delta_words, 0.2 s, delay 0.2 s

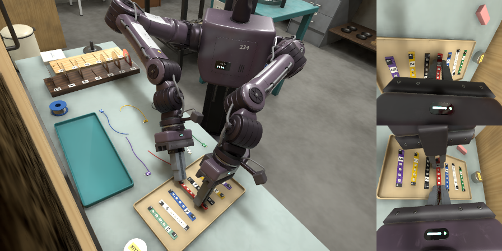R 32 548 373, 21 65 -73, -62 -49 -61, 9. L 86 555 311, -35 88 -33, -63 -48 -61, 11. Camera 578, 7 69 72, 100 -10 0

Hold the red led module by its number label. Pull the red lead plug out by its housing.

R left 5 away 5 tipaway 0 close 9 L right 4 near 4 ccw 1 close 11
